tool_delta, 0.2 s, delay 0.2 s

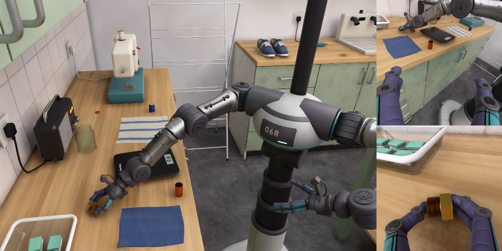R -278 654 623, -74 50 -45, -52 0 86, 23, tips 0 -17 95, 8 17 96, -8 18 96. L 242 508 528, -72 36 60, 61 -10 79, 83, tips 0 50 96, 8 -49 97, -8 -49 97. Camera 671, 0 51 86, 100 0 0

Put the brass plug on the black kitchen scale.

R522522441485500509485t500519491i500485494m500483494
